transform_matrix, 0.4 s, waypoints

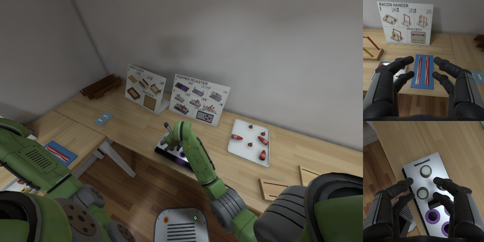R 475 44 124, 34 27 -90, 62 -78 0, 40, tips 19 -28 147, 18 28 147, -18 28 146, -18 -28 147. L 414 682 313, 35 74 -58, 91 -43 0, 40, tips 18 28 147, 18 -28 147, -18 -28 147, -18 28 147. Base. Camera 110 -2 741, 65 -3 -76, -5 -100 0
right matrix: 0.703 0.624 0.341 0.475 0.561 -0.782 0.273 0.044 0.437 0.000 -0.900 0.124; gripper: 0.040; thumb: 0.019 -0.028 0.147; index: 0.018 0.028 0.147; middle: -0.018 0.028 0.146; ring: -0.018 -0.028 0.147
left matrix: 0.245 0.905 0.348 0.414 0.522 -0.425 0.740 0.682 0.817 0.001 -0.576 0.313; gripper: 0.040; thumb: 0.018 0.028 0.147; index: 0.018 -0.028 0.147; middle: -0.018 -0.028 0.147; ring: -0.018 0.028 0.147
base: 0.000 0.000 0.000

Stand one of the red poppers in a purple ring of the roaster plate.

right matrix: 0.824 0.335 0.456 0.482 0.298 -0.942 0.153 -0.016 0.481 0.010 -0.877 0.134; middle: -0.018 0.028 0.147
left matrix: 0.238 0.908 0.344 0.414 0.524 -0.418 0.742 0.681 0.818 0.004 -0.576 0.314; gripper: 0.041
